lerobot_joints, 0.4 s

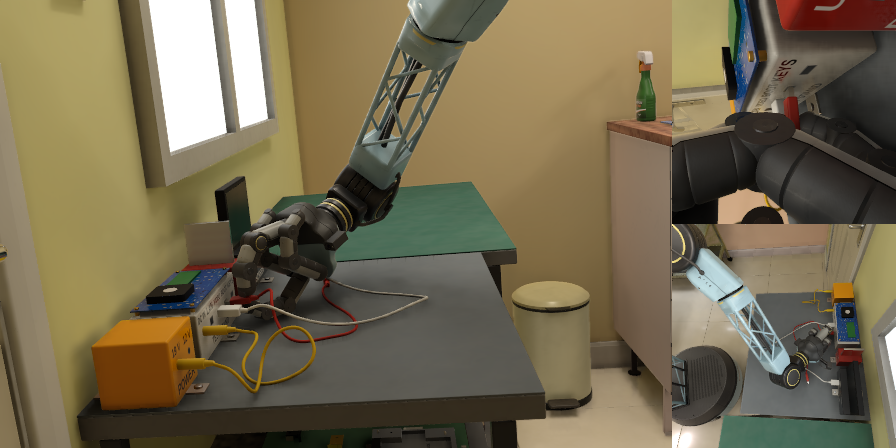R joints 1 90 -39 77 142 83 41, 919 -176 852, 79 50 -35, -31 -17 -94, 2, tips 0 -6 164, 30 -54 60, 0 20 174, -30 -55 59. Torso joints 686. Camera 1006 782 1126, -22 -96 -20, -97 24 -10
{"j1.pos": 0.7, "j2.pos": 90.4, "j3.pos": -39.4, "j4.pos": 76.9, "j5.pos": 142.0, "j6.pos": 82.8, "j7.pos": 41.5, "grip.pos": 2, "thumb_x.pos": 0.0, "thumb_y.pos": -6.1, "thumb_z.pos": 164.0, "index_x.pos": 30.3, "index_y.pos": -53.8, "index_z.pos": 60.4, "middle_x.pos": 0.0, "middle_y.pos": 19.6, "middle_z.pos": 174.3, "ring_x.pos": -30.3, "ring_y.pos": -54.8, "ring_z.pos": 58.5, "t1.pos": 686.2}

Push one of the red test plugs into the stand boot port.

{"j1.pos": 1.3, "j2.pos": 90.8, "j3.pos": -39.2, "j4.pos": 74.7, "j5.pos": 141.7, "j6.pos": 81.4, "j7.pos": 42.4, "grip.pos": 0, "thumb_x.pos": 0.0, "thumb_y.pos": -0.3, "thumb_z.pos": 160.5, "index_x.pos": 30.3, "index_y.pos": -52.7, "index_z.pos": 60.3, "middle_x.pos": 0.0, "middle_y.pos": 7.4, "middle_z.pos": 169.3, "ring_x.pos": -30.3, "ring_y.pos": -54.5, "ring_z.pos": 57.6, "t1.pos": 686.2}
